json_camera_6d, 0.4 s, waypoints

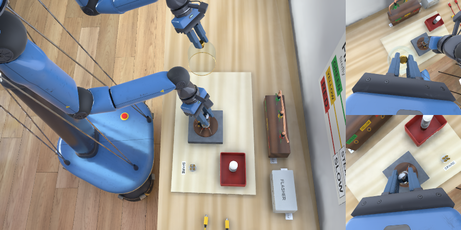R 121 11 1294, 47 57 67, -52 80 -31, 27. L 94 -248 1224, 48 66 58, -67 70 -25, 22. Camera 2097, -9 -41 -91
{"right": {"position": [0.121, 0.011, 1.294], "rotation": [0.715, 0.201, -0.669, -0.518, 0.795, -0.315], "gripper": 0.027}, "left": {"position": [0.094, -0.248, 1.224], "rotation": [0.574, 0.265, -0.775, -0.666, 0.701, -0.254], "gripper": 0.022}}

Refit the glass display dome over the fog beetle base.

{"right": {"position": [0.122, 0.016, 1.305], "rotation": [0.715, 0.202, -0.670, -0.518, 0.796, -0.313], "gripper": 0.022}, "left": {"position": [0.094, -0.248, 1.224], "rotation": [0.574, 0.264, -0.775, -0.666, 0.701, -0.254], "gripper": 0.000}}
